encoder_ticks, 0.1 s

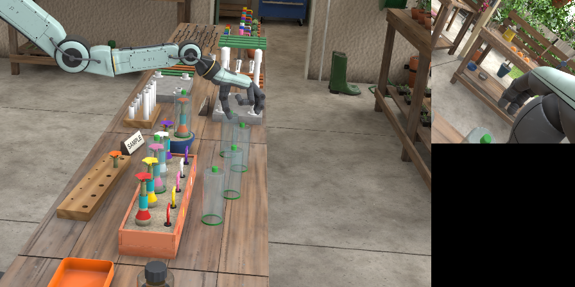R joints -23 42 56 -3 -46 4, 835 327 204, 24 9 -97, 91 33 26, 68, tips 19 12 149, 31 100 150, 8 100 150, -13 49 80. Torso joints 743. Base. Camera 1182 -1465 817, -22 90 -37, 97 25 5
1791,2527,2686,2015,1524,2093,68,19,12,149,31,100,150,8,100,150,-13,49,80,743,0,0,2048

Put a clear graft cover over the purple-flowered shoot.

1791,2527,2683,2015,1526,2094,69,19,12,149,30,101,150,8,99,150,-13,49,79,743,0,0,2048
